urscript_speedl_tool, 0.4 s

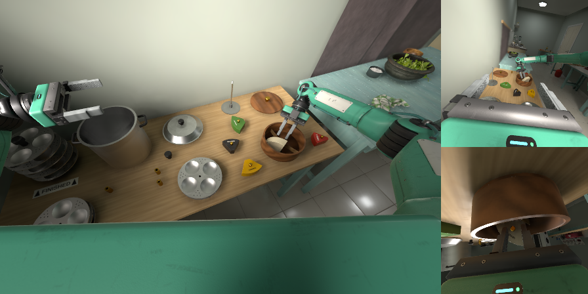R 286 577 463, -45 66 -61, 80 0 -60, 28. L -328 276 353, 91 7 40, 40 1 -92, 110. Camera 639, 0 82 57, 100 0 0

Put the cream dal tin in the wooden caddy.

speedl(in_tool([0.003, -0.002, 0.001, 0.11, -0.06, 0.10]), a=5) # right
rq_move(190) # right
speedl(in_tool([0.001, 0.001, 0.001, 0.00, 0.00, 0.00]), a=5) # left
rq_move(0) # left
